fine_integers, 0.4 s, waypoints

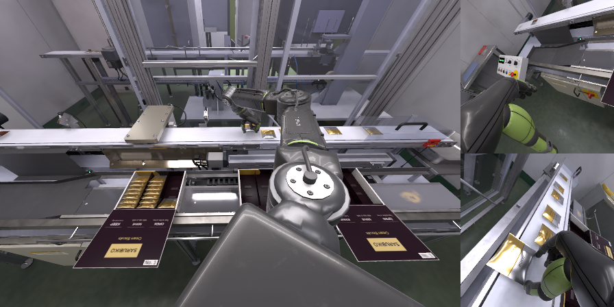R 344 -669 140, 0 -1 -100, -82 -57 1, 30, tips 15 16 124, 15 78 125, 6 44 74, -10 40 66, -22 39 60. L 449 254 360, 0 0 -100, -100 0 0, 96, tips 15 12 123, 21 -106 124, 4 -106 125, -13 -107 122, -28 -104 102. Base. Head -56 45. Camera 67 -67 625, 40 -59 -71, -83 -56 0
34358,-66933,13957,27743,-14559,26,2990,1468,1564,12431,1499,7756,12546,636,4350,7448,-981,4027,6633,-2150,3895,5987,44931,25363,35991,22197,-22206,1,9600,1508,1201,12308,2107,-10565,12424,401,-10619,12530,-1251,-10691,12154,-2810,-10438,10222,0,0,0,-9761,7854

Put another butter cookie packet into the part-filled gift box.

34470,-67099,14957,27745,-14480,-28,6050,1566,-527,12329,1487,9747,12471,635,4354,7363,-973,3992,6568,-2104,3860,5918,45017,25284,35956,22196,-22210,3,9600,1508,1201,12308,2107,-10565,12424,401,-10618,12530,-1251,-10691,12154,-2810,-10437,10222,-22,-18,-1,-9731,7853
